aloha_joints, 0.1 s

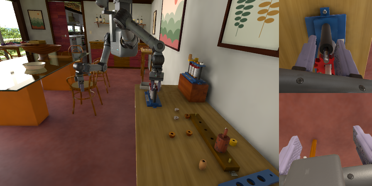R joints 21 -10 -40 84 21 -108 20, 461 42 783, 0 0 -100, 0 -100 0, 94. L joints 129 39 94 112 51 17 -21, 72 668 928, 0 0 -100, 70 -71 0, 34. Torso joints 375. Base. Camera 679 1395 1303, -50 -77 -40, -85 53 4
[2.256, 0.674, 1.635, 1.957, 0.895, 0.294, -0.366, 0.36, 0.367, -0.170, -0.692, 1.472, 0.361, -1.879, 0.358, 1.00, 0.375, 0.000, 0.000, 0.000]

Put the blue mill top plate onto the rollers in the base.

[2.288, 0.626, 1.540, 1.918, 0.965, 0.395, -0.397, 0.61, 0.367, -0.170, -0.693, 1.473, 0.361, -1.880, 0.358, 1.00, 0.375, 0.000, 0.000, 0.000]
